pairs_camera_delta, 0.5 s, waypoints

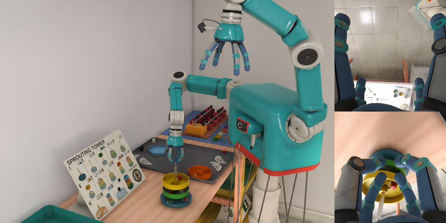R 33 238 1718, -6 98 19, 86 15 -49, 23, tips 0 -18 123, 18 0 123, 0 18 123, -18 0 123. L 172 -132 1028, -8 96 28, -28 -29 91, 126, tips 0 73 123, 73 0 123, 0 -73 123, -73 0 123. Base. Camera 916, -2 -95 -31

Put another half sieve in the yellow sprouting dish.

R: position x=-37 y=-3 z=+60 rotation rx=+1.4 ry=+33.8 rz=+4.8 grip=-1 thumb thumb_x=+0 thumb_y=+0 thumb_z=+0 index index_x=+0 index_y=+0 index_z=+0 middle middle_x=+0 middle_y=+0 middle_z=+0 ring ring_x=+0 ring_y=+0 ring_z=+0 | L: position x=-1 y=+0 z=+0
